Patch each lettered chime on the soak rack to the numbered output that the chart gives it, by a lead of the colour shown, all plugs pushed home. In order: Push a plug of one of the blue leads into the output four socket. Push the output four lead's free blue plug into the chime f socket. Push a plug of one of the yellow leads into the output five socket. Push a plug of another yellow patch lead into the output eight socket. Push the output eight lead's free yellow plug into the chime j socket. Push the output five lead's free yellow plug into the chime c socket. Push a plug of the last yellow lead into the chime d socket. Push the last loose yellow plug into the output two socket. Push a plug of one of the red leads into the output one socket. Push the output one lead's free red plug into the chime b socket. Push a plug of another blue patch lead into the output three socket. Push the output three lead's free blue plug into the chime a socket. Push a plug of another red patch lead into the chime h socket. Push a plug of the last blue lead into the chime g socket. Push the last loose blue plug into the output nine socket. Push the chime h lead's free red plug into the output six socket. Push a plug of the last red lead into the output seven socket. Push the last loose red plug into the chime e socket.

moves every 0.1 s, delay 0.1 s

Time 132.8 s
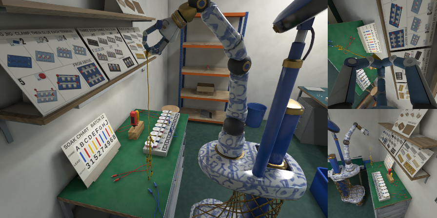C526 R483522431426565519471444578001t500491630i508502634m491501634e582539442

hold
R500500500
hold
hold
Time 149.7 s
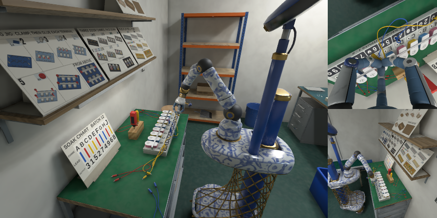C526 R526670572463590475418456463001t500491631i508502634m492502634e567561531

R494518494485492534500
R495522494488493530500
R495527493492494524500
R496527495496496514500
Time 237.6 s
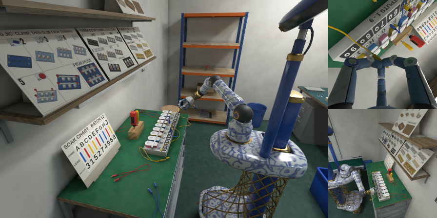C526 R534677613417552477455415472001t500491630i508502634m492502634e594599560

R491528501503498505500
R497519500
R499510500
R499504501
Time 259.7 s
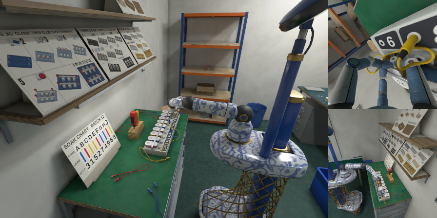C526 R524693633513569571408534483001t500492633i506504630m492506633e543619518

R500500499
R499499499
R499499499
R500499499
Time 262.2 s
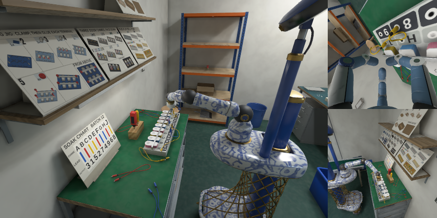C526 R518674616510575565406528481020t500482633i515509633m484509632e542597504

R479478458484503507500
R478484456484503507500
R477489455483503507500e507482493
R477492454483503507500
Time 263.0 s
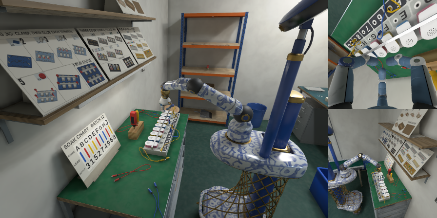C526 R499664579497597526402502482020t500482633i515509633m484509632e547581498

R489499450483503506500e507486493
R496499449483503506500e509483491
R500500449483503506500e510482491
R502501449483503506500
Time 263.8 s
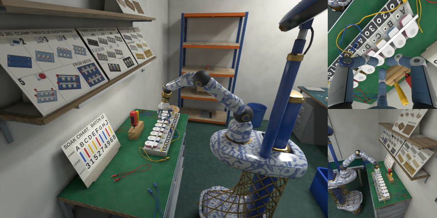C526 R495665535482596481402480496020t500482633i515509633m484509632e556567492

R501509449483503504500e505494497
R501514449484503503500e501498496
R501520452487502503500e498501496
R502525460491501502500e495505497
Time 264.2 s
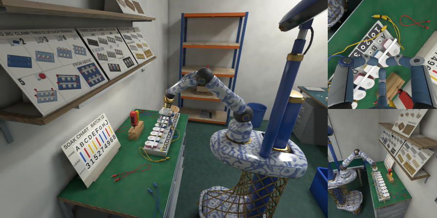C526 R496670514475589461403475505020t500482633i515509633m484509632e557566490

R501527471495501501500e493508497
R501524483e492510499
R500517492499500500500
R501509498
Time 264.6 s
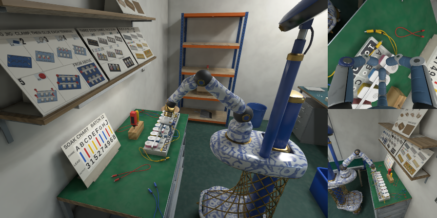C526 R496680503474586456404474507020t500482633i515509633m484509632e554569490

R500504499
hold
R500500500
hold
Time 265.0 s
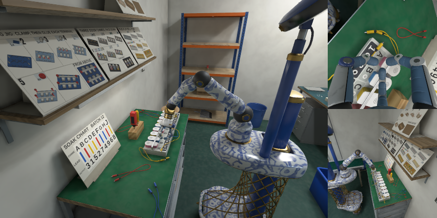C526 R496681503474586456404474507020t500482633i515509633m484509632e554570490

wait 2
R499510493500498500500
R498520486500497500500
R497526483500496500500
R498526485500496500500
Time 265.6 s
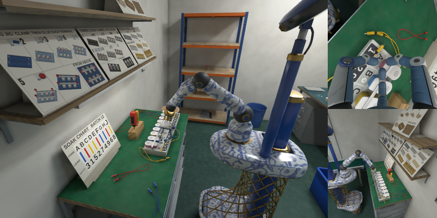C526 R496687499475586455403475504020t500482633i515509633m484509632e551574489

R499523490500497501500
R499518494500498501500
R500514498
R500511499m499501501
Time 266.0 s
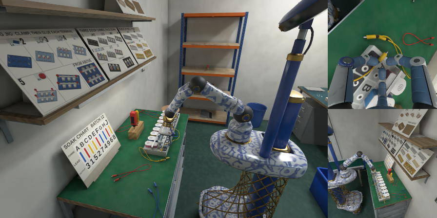C526 R495696495477586454403474500019t500482633i515509633m486507631e548578490

R499511500e494510499
R499509500m499503502
R499509500t500500501
hold
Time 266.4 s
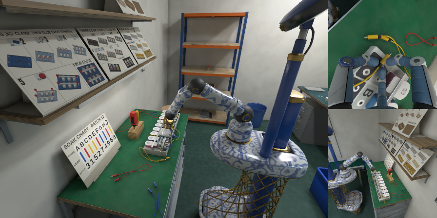C526 R495698495476586454404474501018t500483631i515509633m486508631e547580489

hold
Rt500498503m497502503
hold
Rt500497503m496502503
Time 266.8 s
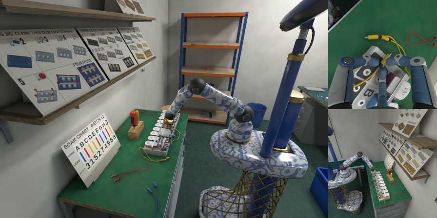C526 R496698495476586455403474501018t500484631i515509633m486509631e547580489

R498507500t500500502i498499500m499500502
R498506500t500503502i496498500m502498502
R498505500i496498500m502498501
R497504500t500503501i496498500m503497501
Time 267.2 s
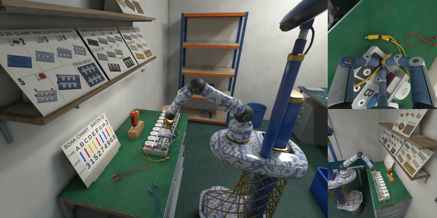C526 R496698495477586455403474501015t500484632i513507633m487509632e547580489

R497504500t500504501i500501500m504497500
R497502500i501501500m504497500
R498499500t500504500m504497500
R498493499t500505500m504497500
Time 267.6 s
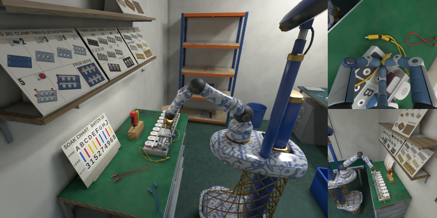C526 R495698495477586454403474501009t500488633i513508632m491506633e547580489

R500487499t500505500m504497500
R500481500t500501499i498499499m502499498
R500478501t500503496i494497496m506496494
R500476501t500507494i489494494m510493491
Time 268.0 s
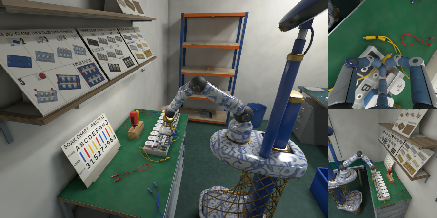C526 R495691495477586454403474500006t500489633i512507632m493505633e550575488

R500477500t500507496i492495496m509494493
R500485500t500506497i496497499m507495495
Rm507494495
R500500500
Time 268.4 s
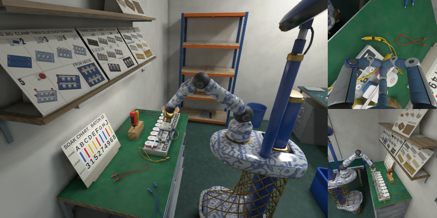C526 R495685495477586454403474501001t500490633i507504629m493506633e552571488

hold
R500498500
R500490503501500500500
R501480507504499500500
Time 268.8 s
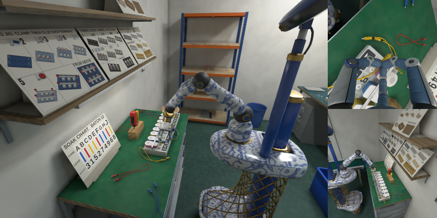C526 R495683495477586454403474500001t500490633i507503629m493506633e553570488

R502474512513498500500e515481480
R503473517523497500500i497499499m508493494
R503476520529496500500t500506496i497498498m509493493
R504480524532495500500t500507495i496498497m510492492
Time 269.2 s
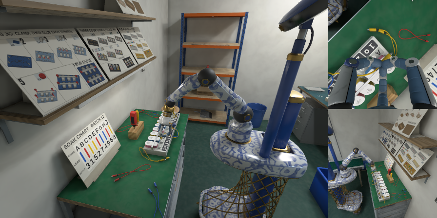C526 R496673503478595478404475489001t500490633i507503630m493506634e560562477

R503486527534494499500t500508495i495498497
R503490528534495498500e506506452
R503495529534495497500
R504500530534495496500m511492491
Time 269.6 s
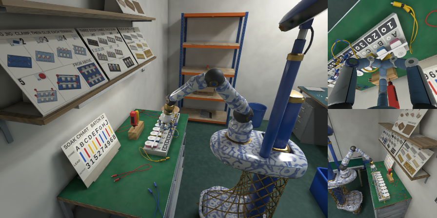C526 R498668515480596521405486473001t500491633i506503630m493506634e564563460

R504505530535496495500
R503509529535496495500
R503514527534496495500
R503519526533497494500
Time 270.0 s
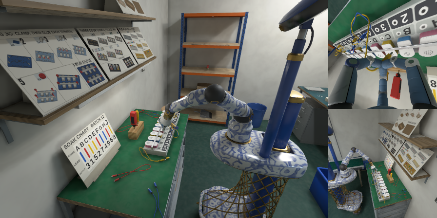C526 R499672528483577561407508465001t500491633i506503630m493506634e559582439

R502525521529498494500
R502530516523498495500
R502529511514499498500e499564484
R501524506e500539493
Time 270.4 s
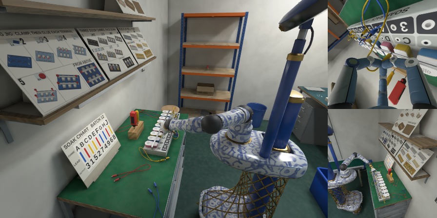C526 R500682536486556582409525468001t500491633i507503630m493506634e557614427

R501514503t500507496i496498498m509492492e499518499
R501507501t500506497i497499499m508493494e499505501
R500503500
Rt500506496
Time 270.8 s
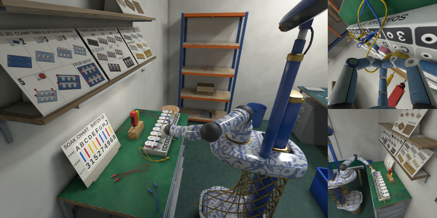C526 R500686536486555583409525468001t500491633i507504630m493506634e556618427

Rm509493493
hold
hold
R500504502
R500507504
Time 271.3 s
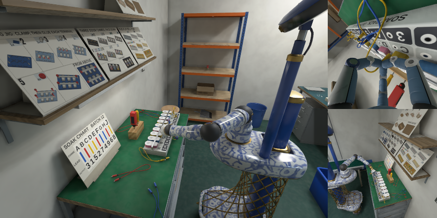C526 R500686537486555583409525468001t500491634i507504630m494506635e556618427

R499508505
R498506504
R498504503
R498503503
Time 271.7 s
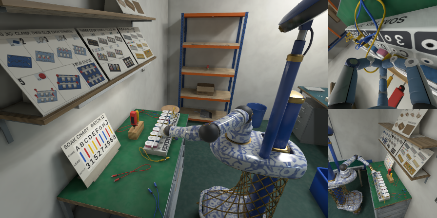C526 R500689538486555583409525468001t500491634i507504630m494506634e555620429

R498503503
R497503503
R497503503
Rt500507495i496498497m510492492
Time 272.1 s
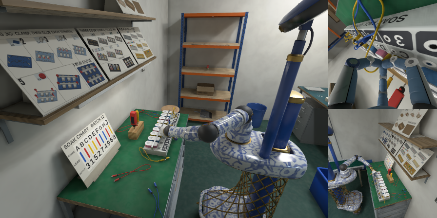C526 R499690539486555583409525468001t500491634i506503630m493506635e554621430

R499504500499500500500t500508495i495497497m511491491
R500504497497500500500t500509494i494497496m512491490
R501504495494500499500
R502504494491500498500
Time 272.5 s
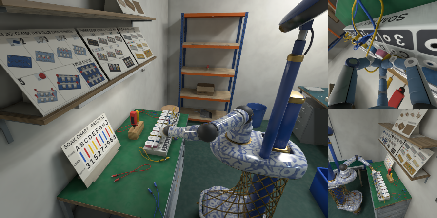C526 R499690539486558581409524467001t500491634i506503630m493506635e553618431

R501504495490500498500
R500504496490500498500
R500504498492500499500
R500504499494500499500
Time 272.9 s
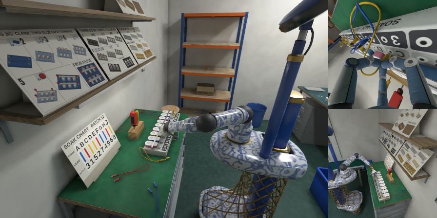C526 R499690537487567573409522465001t500491634i506503630m493506635e551606437

hold
hold
hold
R500502500
